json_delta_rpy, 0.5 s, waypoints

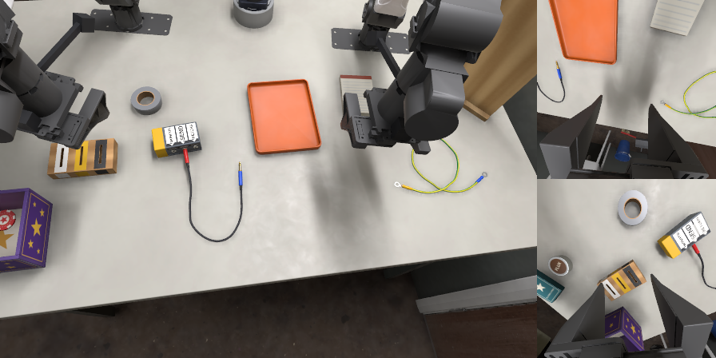R 401 -272 926, -9 2 -100, 21 98 0, 75. L 401 219 930, 10 -14 -99, -5 99 -14, 75. Camera 750 33 1446, -41 4 -91, -4 100 6

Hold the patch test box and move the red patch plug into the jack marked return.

{"right": {"position": {"x": 0.1, "y": 43.1, "z": -7.1}, "rotation": {"roll": 2.3, "pitch": 4.6, "yaw": -18.6}}, "left": {"position": {"x": 4.0, "y": -119.7, "z": 0.8}, "rotation": {"roll": -11.4, "pitch": -1.4, "yaw": 3.4}, "grip": 0.69}}
